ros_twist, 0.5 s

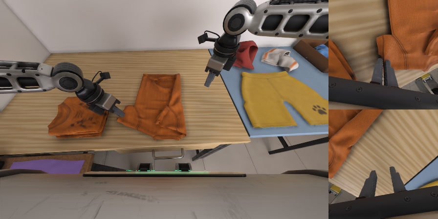R 447 -185 913, 1 0 -100, 83 -56 0, 31. L 334 182 836, 1 -33 -94, -44 -85 30, 5. Base. Head 0 58. Camera 109 0 1232, 53 0 -85, 0 -100 0

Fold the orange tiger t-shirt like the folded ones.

right_twist: {linear: {x: 0.000, y: 0.000, z: 0.000}, angular: {x: 0.00, y: 0.00, z: 0.00}}
right_gripper: {position: 0.031}
left_twist: {linear: {x: -0.002, y: -0.042, z: 0.024}, angular: {x: 0.19, y: 0.02, z: 0.17}}
left_gripper: {position: 0.007}
cmd_vel: {linear: {x: 0.000, y: 0.000}, angular: {z: 0.000}}
head: {pan: 0.00, tilt: 0.00}
